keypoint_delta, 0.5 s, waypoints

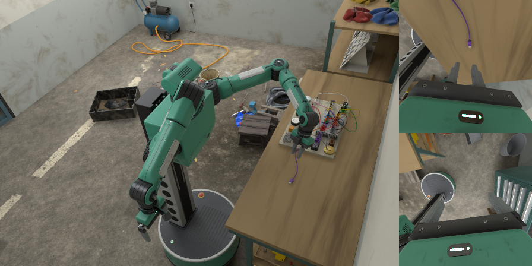R -286 1052 643, 0 100 0, -48 0 -88, 110. L 347 1278 1143, -25 95 -17, 57 0 -82, 30. Base. Camera 1471, -8 68 73, 99 12 0

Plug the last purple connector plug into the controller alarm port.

R501499501 L516651519453441423437441409
